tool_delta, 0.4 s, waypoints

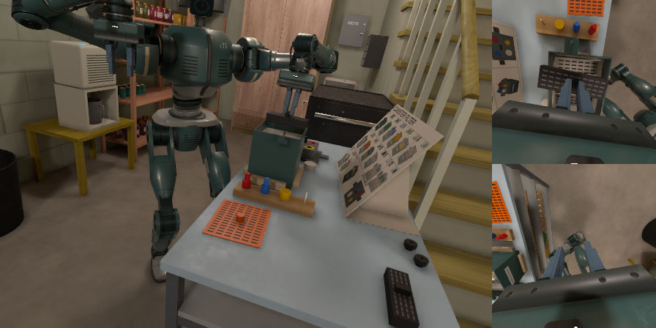R -322 117 808, 0 100 0, -100 0 5, 38. L 164 190 919, -10 97 -22, -91 0 42, 11. Base. Camera 433, 5 39 92, 99 -13 0

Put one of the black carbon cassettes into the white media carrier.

R500500500 L525512519504500485495 B500500500
